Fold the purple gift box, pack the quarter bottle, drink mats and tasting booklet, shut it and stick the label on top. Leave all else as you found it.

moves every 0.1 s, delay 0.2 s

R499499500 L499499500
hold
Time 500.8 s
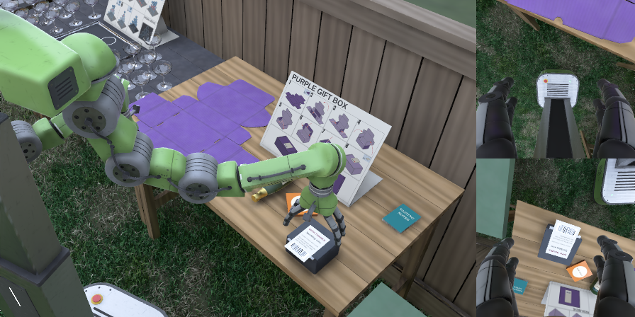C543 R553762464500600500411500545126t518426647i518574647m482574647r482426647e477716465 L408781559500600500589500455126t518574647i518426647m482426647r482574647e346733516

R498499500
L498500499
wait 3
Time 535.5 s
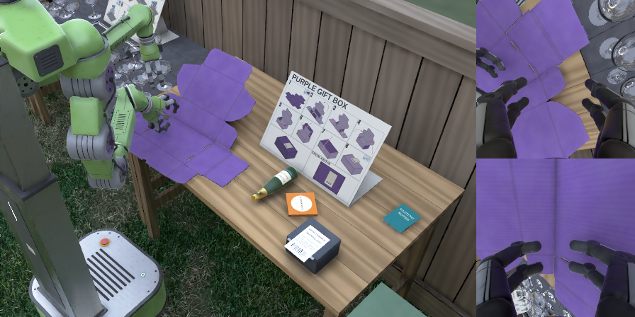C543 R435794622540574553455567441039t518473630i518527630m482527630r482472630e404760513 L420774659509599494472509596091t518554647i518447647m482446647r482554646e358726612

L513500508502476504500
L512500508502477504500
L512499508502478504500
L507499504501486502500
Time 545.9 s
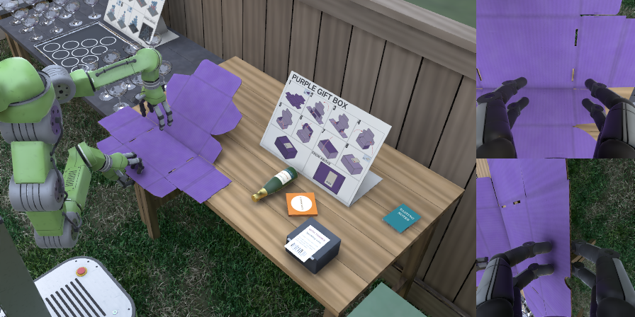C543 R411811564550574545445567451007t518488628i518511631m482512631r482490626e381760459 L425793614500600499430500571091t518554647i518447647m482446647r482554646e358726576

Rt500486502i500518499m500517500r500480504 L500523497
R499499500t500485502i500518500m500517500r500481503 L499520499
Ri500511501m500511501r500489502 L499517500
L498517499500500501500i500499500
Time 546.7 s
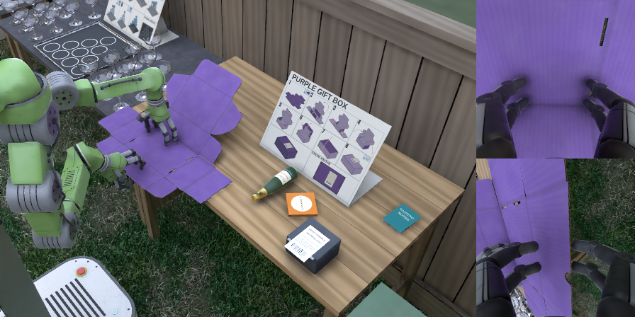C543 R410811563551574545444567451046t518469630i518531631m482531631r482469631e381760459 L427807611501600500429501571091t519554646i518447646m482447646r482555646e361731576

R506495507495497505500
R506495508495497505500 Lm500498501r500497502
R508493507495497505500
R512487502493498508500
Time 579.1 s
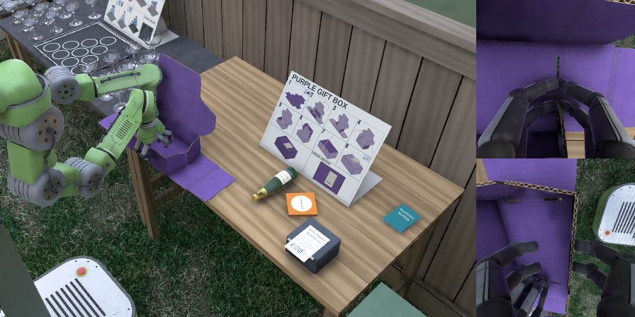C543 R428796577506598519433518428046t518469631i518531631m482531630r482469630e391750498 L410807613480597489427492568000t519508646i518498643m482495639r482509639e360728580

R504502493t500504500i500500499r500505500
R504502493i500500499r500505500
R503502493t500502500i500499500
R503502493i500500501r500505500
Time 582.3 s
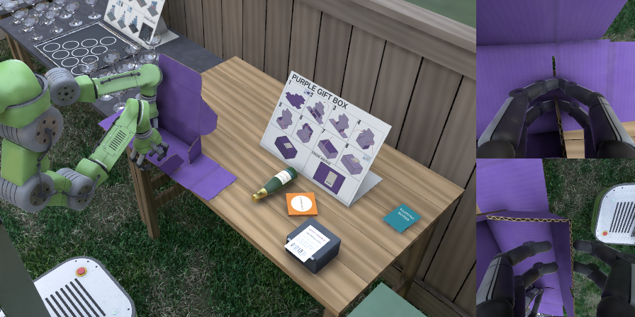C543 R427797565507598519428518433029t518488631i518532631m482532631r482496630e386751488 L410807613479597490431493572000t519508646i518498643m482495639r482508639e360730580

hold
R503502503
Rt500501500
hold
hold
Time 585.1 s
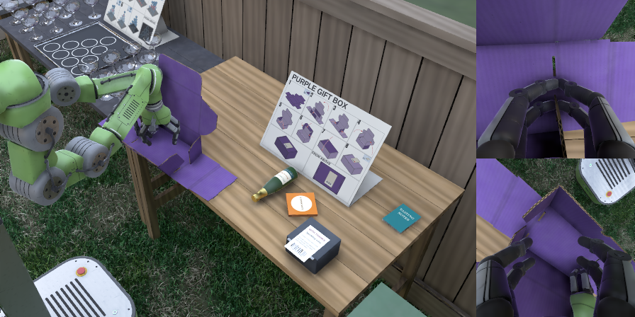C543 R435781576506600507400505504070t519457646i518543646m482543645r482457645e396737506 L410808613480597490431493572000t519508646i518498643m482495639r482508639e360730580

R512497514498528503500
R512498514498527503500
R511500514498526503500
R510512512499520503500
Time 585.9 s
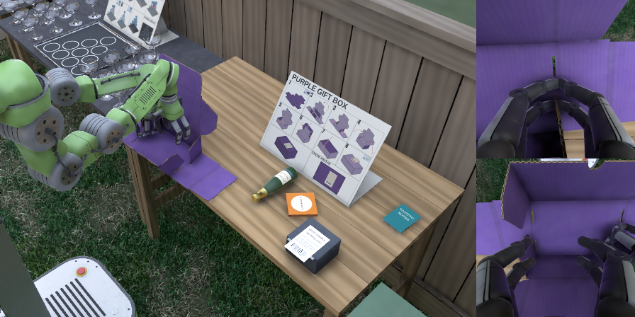C543 R443786586500600500425500566070t519457645i518543646m482543645r482457645e405728520 L410808614480597490431493572000t519508646i518498643m482495639r482508639e360730580

R503540503
R502531502
R501524501
R499514500501501499500 L498512498
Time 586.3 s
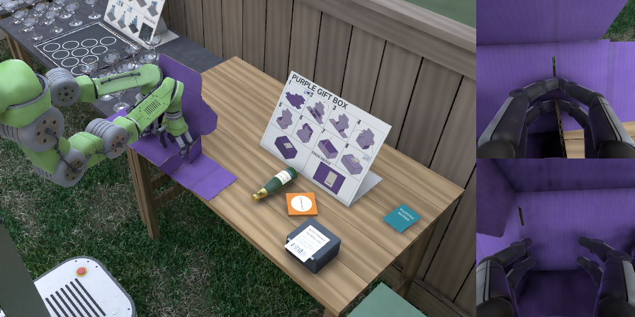C543 R445804587499600499426500567070t519457645i518543646m482543645r482457645e406734522 L410808614480597490431493572000t519508646i518498643m482495639r482508639e360730580

R497507498500503500500 L498510498
R495507496499504500500i500501500 L498509498
R493507494499504500500e496502497 L498507498e501504501
R492507493499503500500
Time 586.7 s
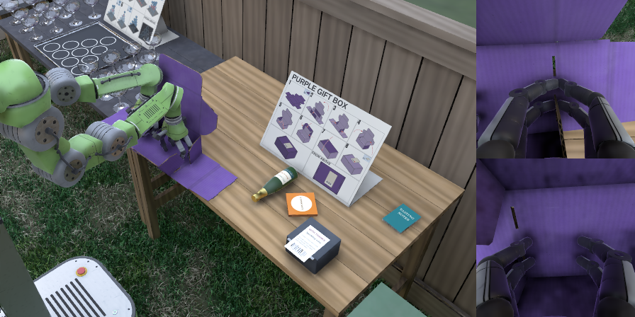C543 R444807587500600501428500569069t519457645i518541645m482543645r482457645e406736521 L410807614479597490431493572000t519508646i518498643m482495639r482508640e360730580

R493507493499503500500i500503501r500501501
R495509494
R497512496i500503501
R498514497t500501500
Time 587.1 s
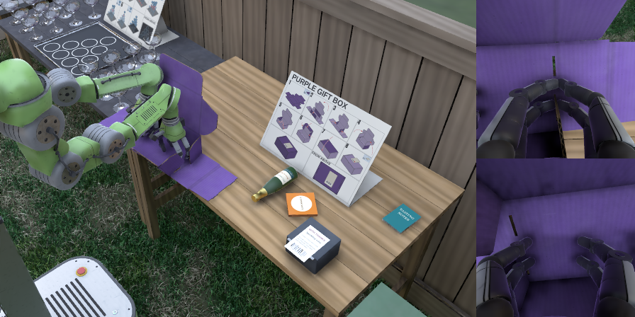C543 R443807585501600501432500573069t519457645i518542645m482543645r482457645e404736519 L410807614479597489431493573000t519508646i518498643m482494639r482508640e360731580

R498516497i500503501
R498517497t499501500
Ri500504501
hold
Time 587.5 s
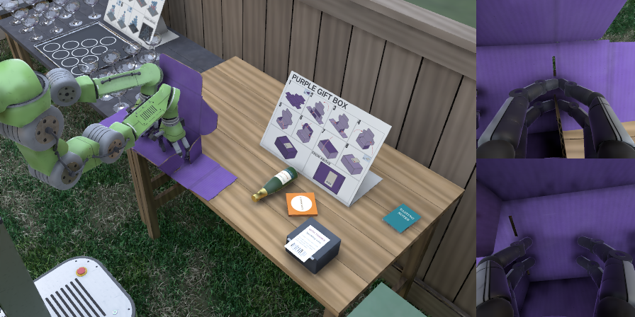C543 R443807585501600501432500573070t519457645i518542645m482543645r482457645e404736519 L410807613479597489431493572000t519508646i518498643m482494640r482508640e360731580

hold
Ri500505502 L498506499t500495498i500503499m500505499r500494499
Rm500501501 L498504499t500501500i500499500m500501500r500499500
Rr500501502 L498502499t500502500i500498500m500499500r500501500
L499501499t500502500i500497500m500498499r500502499
L500499499t500502500i500496500m500498499r500502499
Ri500506503 L500495500500500500500t500505501i500496500m500497499r500503499
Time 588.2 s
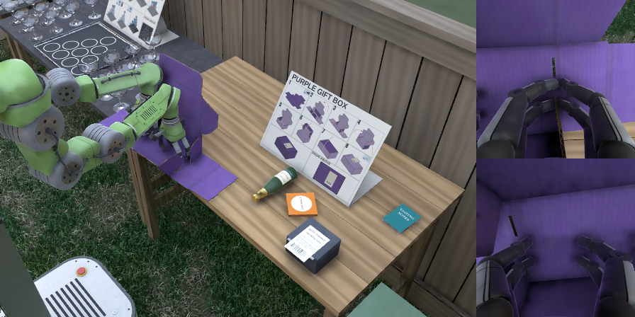C543 R443807585501600501432500573069t518457645i518542645m482543645r482457645e404736519 L410807613478597489432493573000t519511646i518496643m482493640r482510641e360730580

L498486500502499498500t500524503i500488495m500490496r500509495
Rt501501501 L497475499503498495500t500530502i500483493m500486494r500512493
Rt501500500i500507502 L494462498504497491500t500527500i500480493m500483494r500515493
L492453497506497489500t500515498i500482493m500483495r500515495
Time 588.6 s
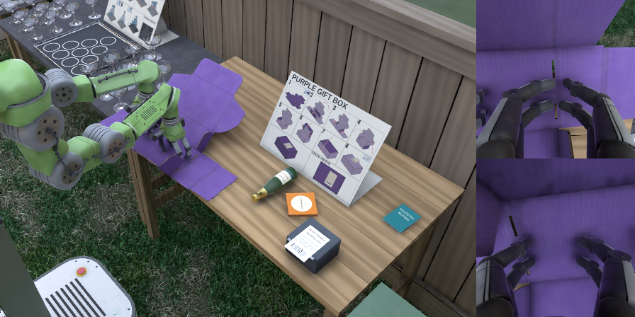C543 R443807585500600501432499573069t518457645i518542645m482543645r482457645e404736519 L409802613481598490431494572019t519524649i518489640m482488637r482514637e358730579

L490453496506498489500
Ri500508502 L490460497504502490500i500494496m500494498
L488478499501513493500t500499499
L486495500499524496500t500497498
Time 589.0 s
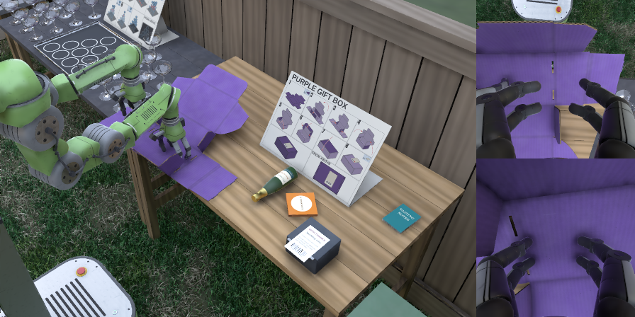C543 R443807585500600501432499573069t519457645i518542645m482543646r482457645e404736519 L405783611498600499428499569059t519545648i518470632m482470631r482530631e345729571

L485504501498529497500t500496497
L485506501499529497500t500496495
Ri500509501 L484506501499529497500t500497494
L485505500499529497500t500496494
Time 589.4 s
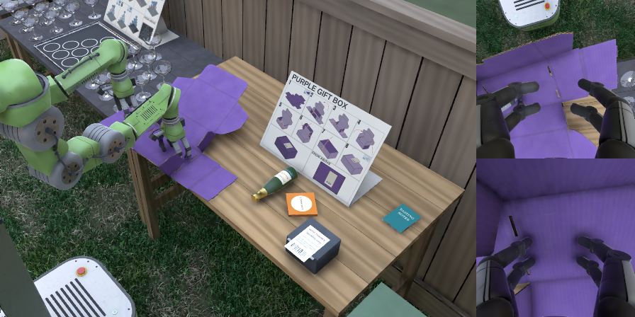C543 R443807585500600501432499573069t519457645i518542645m482543646r482457645e404736519 L399780610505600498456504590057t519542645i518469631m482469631r482531631e337731567

Rm500501500 L485505501499529497500t500496494
Ri500509501 L485506501499529497500t500495494
Ri500510501 L485506501498529497500t500496494
Rm500501500 L485506501498529497500t500496495
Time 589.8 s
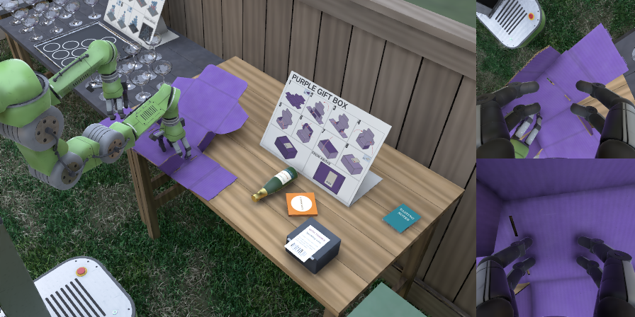C543 R443807585501600501432499573069t519457645i518542645m482543645r482457645e404736519 L392782610509599494498506600051t518537637i518469631m482469631r482531631e331735565

L485505500499529497500t500497497
L485505500499528497500t500498498
Ri500510502m500501500 L485506501499528497500
L486505501499527497500
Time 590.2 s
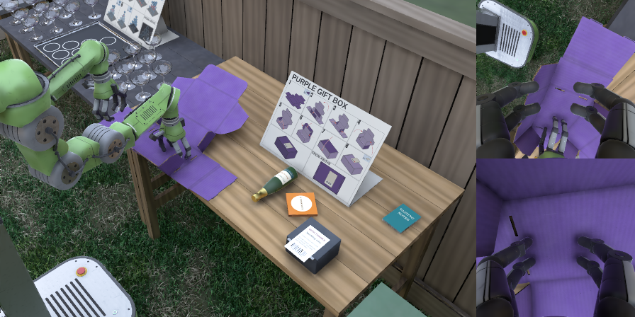C543 R443807585501600501432500573069t519457645i518542645m482543645r482457645e404736519 L385784609510599489541506591047t518532631i518469631m482469631r482531631e327738564

L492504501499517499500
Ri500511502 L498502501500506500500
hold
hold
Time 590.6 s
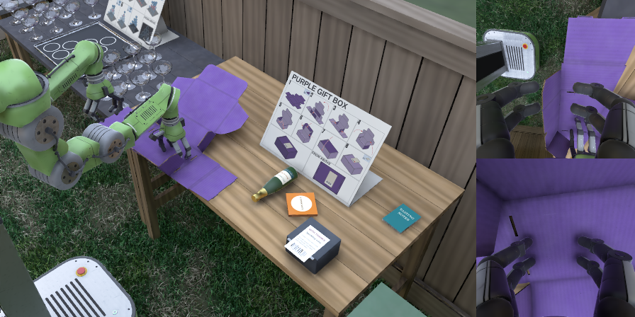C543 R443807585501600501432500573069t519457645i518542645m482543645r482457645e404736519 L380785609510598484567505574046t518531631i518469631m482469631r482531631e324739563

Rr500500502 L493517496501500498500
L486535493503499495500
L489547495505499493500
Ri500512502 L499548500506499492500
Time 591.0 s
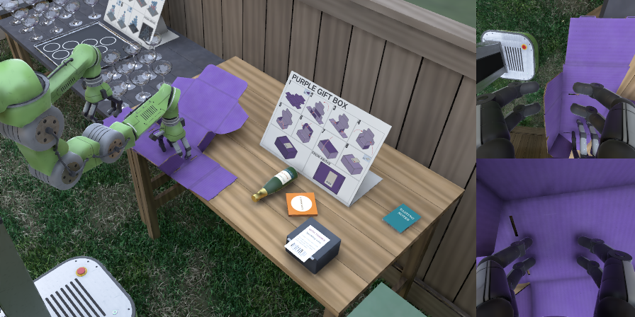C543 R443807585501600501432500573069t519457645i518542645m482543645r482457645e404736519 L378790608512598486567503574046t518531631i518469631m482469631r482531631e323741561

Rm500499500 L511535509504499494500
L522517518
L528506522
Rr500499501 L528503521
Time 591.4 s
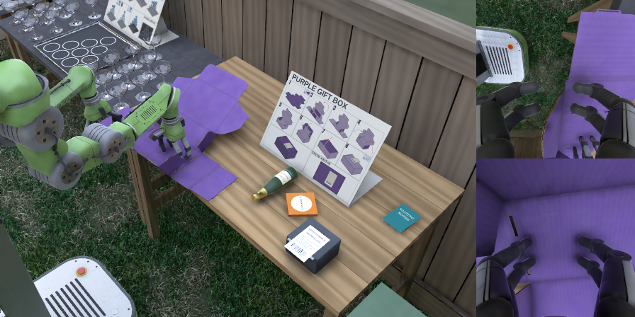C543 R443807585501600501432500573069t519457645i518542645m482544645r482457645e404736519 L379806609521597492566492575046t518531631i518469631m482469631r482531631e317752555

L528501520
Ri500513501 L529497519
L531497512
L533497505
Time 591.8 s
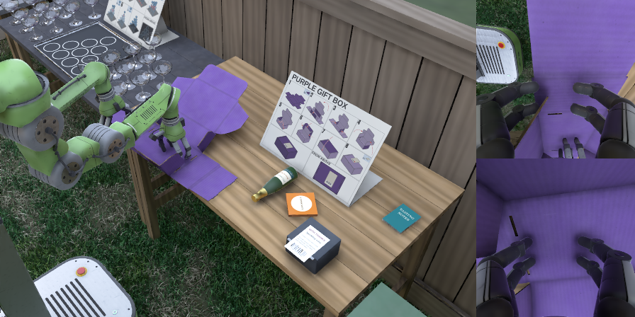C543 R443807585501600501432500573069t519457645i518542645m482543645r482457645e404736519 L390807618521597492566492575046t518531631i518469631m482468631r482531631e326751565

L531496495502500500500
L528494487503500499500m500502500
Ri500514501 L520492478506499498500
L514491473509498497500m500503499
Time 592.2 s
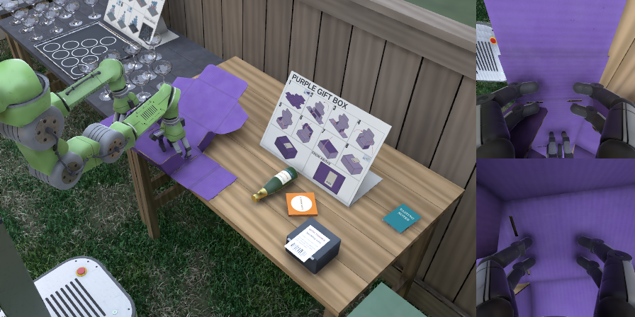C543 R443807585501600501432500573069t519457645i518542645m482543645r482457645e404736519 L403805618521598494566491574046t518531631i518469631m482468631r482531631e334749570

L509494469510498496500
L505499469509499495500
L503501481
L502502494502500499500m500499501
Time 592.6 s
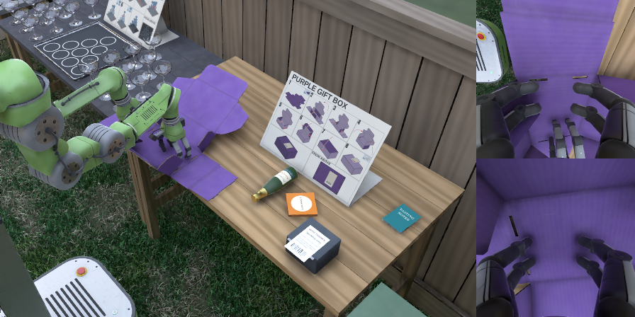C543 R443807585501600501432500573069t519457645i518542645m482543645r482457645e404736519 L409801607526596507564478574046t518531631i518469631m482471630r482531631e331751562

Ri500514501r500498501 Lm500498501
Ri500514502r500498502
L500501502499500500500m500498500
Lm500498500
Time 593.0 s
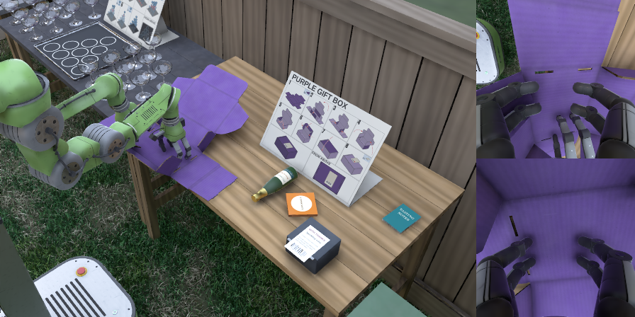C543 R443807585501600501432499573070t519457645i518543645m482543645r482457645e404736519 L409801603527596511563474573046t518531631i518469631m482471630r482531631e327752558

Ri500515501 L502491507497500503500t500504505i500494507m500490508r500506507
Rr500497502 L505473517493501507500t500508511i500488514m500482516r500511514
Ri500515501e498504499 L505459524490499509500t500510513i500490513m500483516e536479530
L502459522489496510500i500494508m500492509r500506508
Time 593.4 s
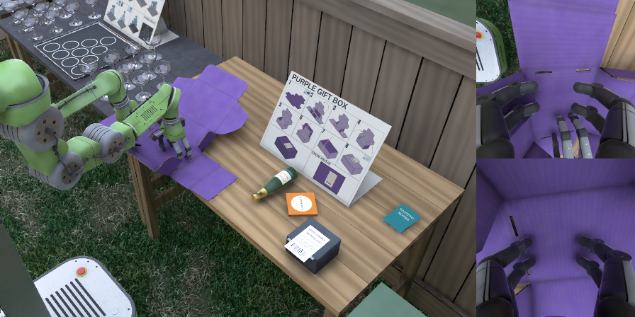C543 R443807585501600501432499573070t519457645i518543645m482543645r482458645e404736519 L409798605525597507564478574052t518533633i518466634m482465635r482534635e328751559

L500469517492490508500t500504504m500502501
L501483512495480506500t500503502m500505499r500500501
Ri500515501 L503494508497473504500t500500499m500504498
L503497507499471503500t500501500
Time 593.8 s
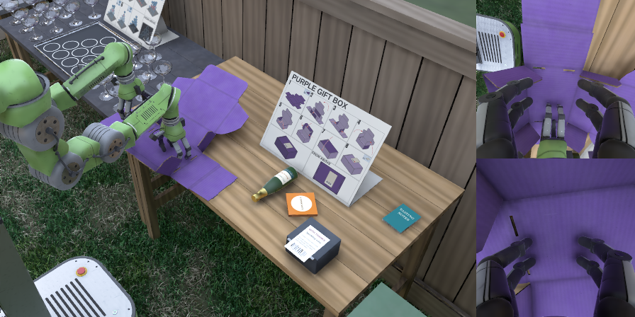C543 R443807585501600501432500573070t519457645i518543645m482543645r482458645e404735519 L409783613514599496557495582069t519542646i518457645m482454647r482543646e341741570

Rr500496501 L503498507499471503500
L503498507499471503500
L503498507499471503500
Ri500516501 L503499508499472503500
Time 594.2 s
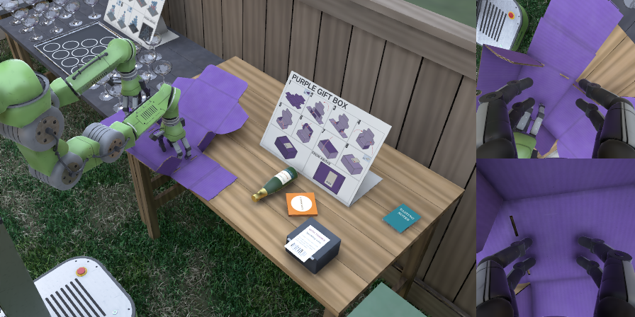C543 R443807585501600501432500573070t519457645i518543645m482543645r482458645e404735519 L410781616510599499517499599070t519543645i518457645m482457645r482543646e343737572

Rr500496502 L503499508498472503500
L503498508499471503500
L503498507499471503500
Rr500495502 L503498507499471503500
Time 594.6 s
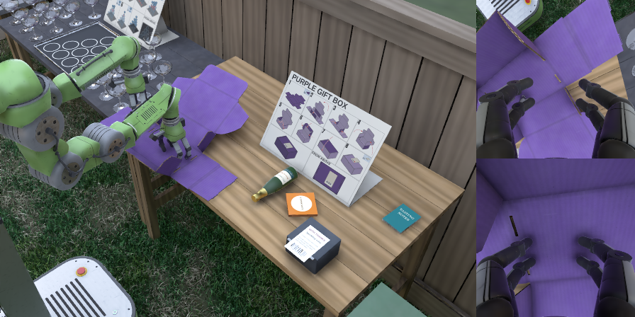C543 R443807585500600501432499573070t519457645i518543645m482543645r482458645e405735519 L411780619506600500474501597071t519544646i518457645m482457645r482543646e346733574

L503498507499471503500
L503498507499472502500
L503499506499478502500
L502500504499489501500
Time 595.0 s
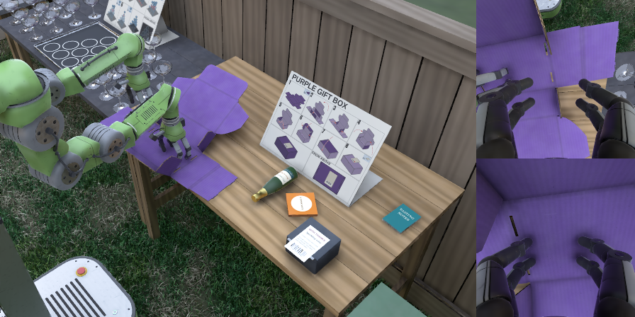C543 R443807585500600501432500573070t519457645i518543645m482543645r482458645e404735519 L411779621501600501436500577071t519544646i518457645m482457645r482543646e349728576

Ri500517501
hold
Rr500494502
hold
hold
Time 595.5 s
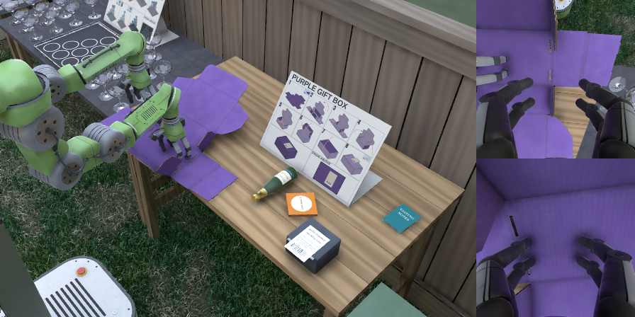C543 R443807585500600501432500573070t519457645i518543645m482543645r482458645e404735519 L412779622500600500425500566071t519544646i518457645m482457645r482543646e350726577

L500501501
hold
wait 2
Rr500493501 L504510503
L508520504
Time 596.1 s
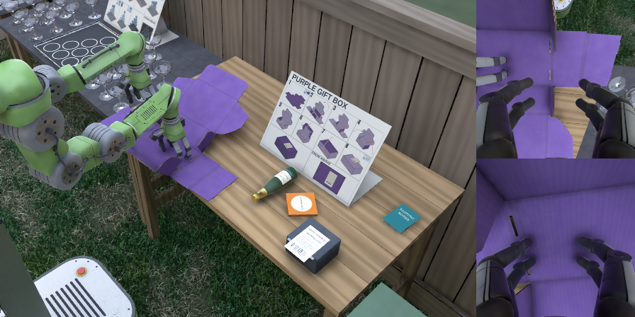C543 R443807585501600501432500573070t519457645i518543645m482543645r482458645e404735519 L411779622500600500425500567071t519544646i518457645m482457645r482543646e350726577

L510524504
Ri500518500 L510523505
L509523505
L508522504
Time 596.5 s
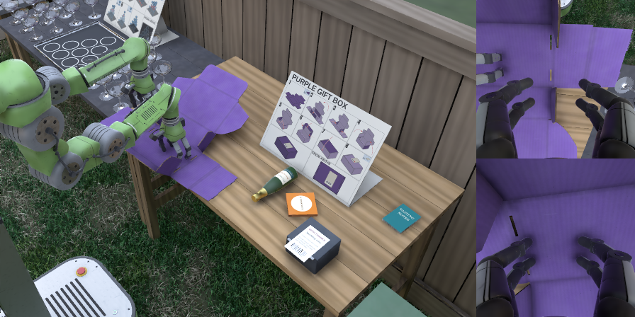C543 R443807585500600501432499573069t519457645i518543645m482543645r482457645e404735519 L414786623500600499425500567071t519544646i518457645m482457645r482543646e352728579

L505514503
Ri500518501r500493502 L503506502
hold
hold
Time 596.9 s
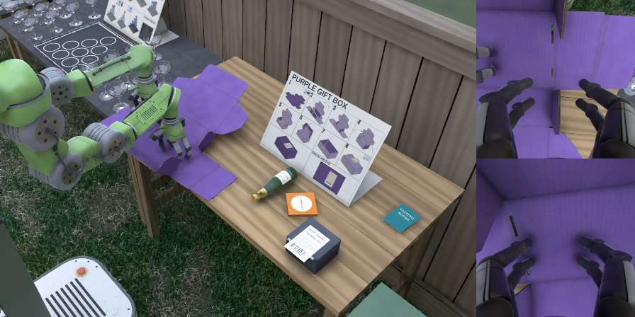C543 R443807585500600501432500573070t519457645i518543645m482543645r482457645e404735519 L417793625500600500425500567071t519544646i518457645m482457645r482543646e355730580

Rr500492502 Li500509501m500509501r500491501
Li500507502m500506503r500492502
Ri500519501 Li500506503m500515498r500485498
Li500507502m500515498r500485498
Li500509501m500515497r500485497
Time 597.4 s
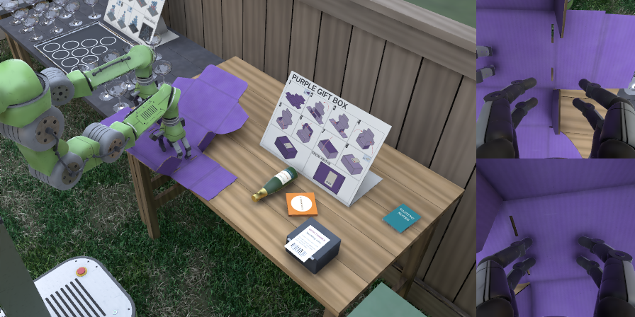C543 R443807585501600501432500573070t519457645i518543645m482543645r482457645e404735519 L417793625500600500425500567065t519544646i518463647m482463647r482536647e355730580

Li500510500m500513497r500487497
Lt500499500i500510500m500512497r500487497
Li500510500m500511498r500488497
Li500510500m500510498r500489498
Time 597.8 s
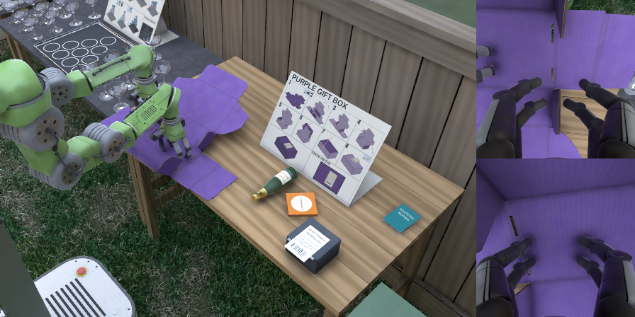C543 R443807585501600501432500573070t519457645i518543645m482543645r482458645e404735519 L417793625500600500425500567056t519544646i518472648m482480643r482519643e355730580

Rr500491501 Li500511499m500510498r500490497
Li500510498m500510497r500490497
Lm500510497r500490497
L500501499m500511496r500489496
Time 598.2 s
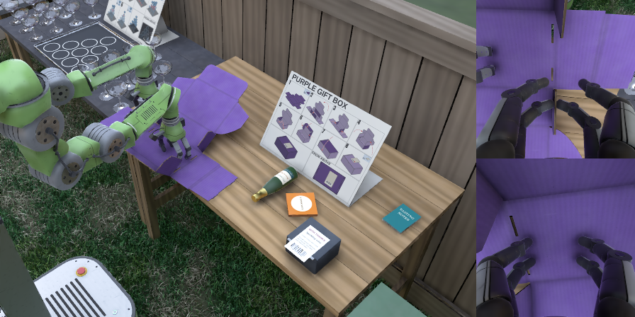C543 R443807585501600501432500573070t519457645i518543645m482543645r482457645e404735519 L417793625500600500425500567043t519543646i518484648m482491641r482508641e355730580

L495505490
Ri500520500 L489510481
Rr500491502 L485516478
L485521481
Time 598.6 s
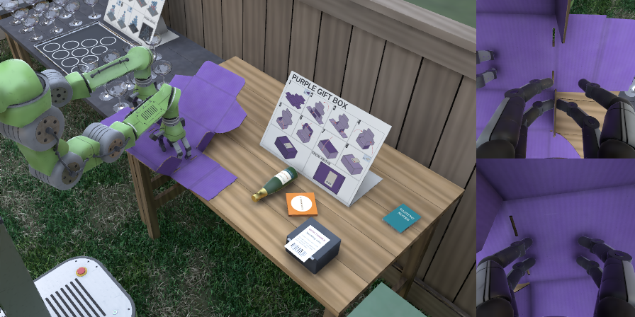C543 R443807585500600501431499573069t519457645i518543645m482543645r482457645e404735519 L416794622501600500425500567038t519543646i518488646m482493641r482507641e353731579

L489524487498500503500
L494525492497500505500
L500523495495500509500
Ri500515500 L504521498493500511500
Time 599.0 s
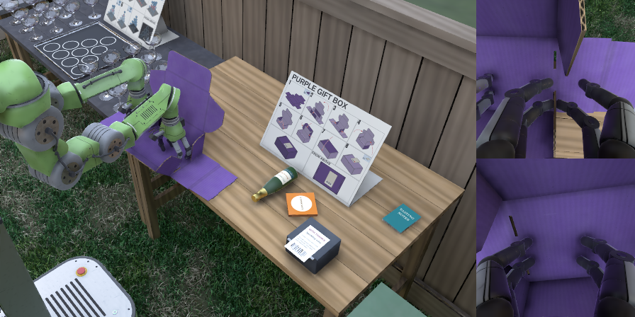C543 R443807586501600501431500573073t519457645i518547645m482543645r482457645e404735519 L410801614499600499425500566038t519543646i518488646m482493641r482507641e347736573

Ri500514501 L506519500492500512500
Ri500513501 L505519499492500512500
Ri500512501 L502515499495500508500i500499501
L501514499497500504500i500498502
